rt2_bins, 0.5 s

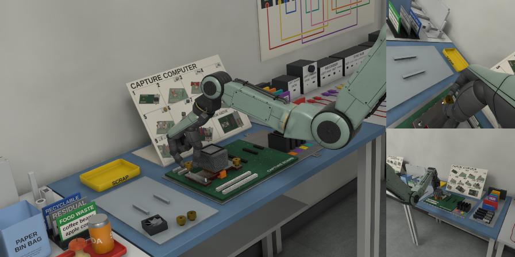R 708 208 869, -4 -4 -100, 90 44 -5, 8, tips 19 36 148, 22 74 150, 8 53 76, -14 51 67. Base. Camera -389 1007 1493, 74 -56 -36, -63 -76 -11

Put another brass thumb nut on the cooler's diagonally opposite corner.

0 129 128 122 126 128 130 255 129 128 128 128 128 128 128 129 128 128 129 127 128 128 128
